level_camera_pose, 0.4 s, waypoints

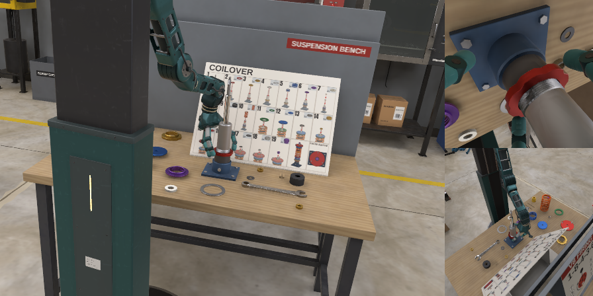R 39 611 1485, 33 86 -38, 57 -50 -65, 101, tips 0 -58 152, 51 30 153, -51 29 153. Base. Camera 692, 3 37 93, 100 -9 0
R510653621533586462557450435101t500500500i500500500m500500500 B500500500

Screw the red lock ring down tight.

R509653620539586468567450446100 B500500499
